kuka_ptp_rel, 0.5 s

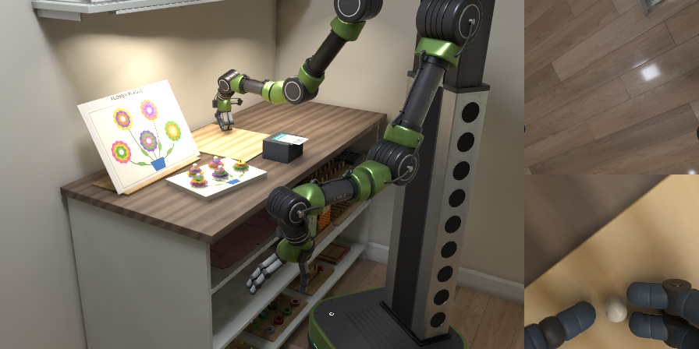R joints 60 28 64 -18 -55 -152, 368 -773 809, 0 0 -100, -12 99 0, 21, tips 0 -19 129, 12 19 131, -12 18 131. L joints 16 18 73 2 -114 -15, 566 325 765, 32 -11 -94, -95 -7 -31, 126, tips 0 75 145, 12 -74 147, -12 -74 147. Torso joints 628. Base. Camera 1011 1373 1538, -33 -86 -39, -94 35 1

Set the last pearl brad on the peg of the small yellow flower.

R: GRIP(4.0)
R: SET_thumb({thumb_x 0.0, thumb_y 8.8, thumb_z -0.1})
R: SET_index({index_x 0.0, index_y -9.7, index_z -0.3})
R: SET_middle({middle_x 0.0, middle_y -8.4, middle_z 0.0})
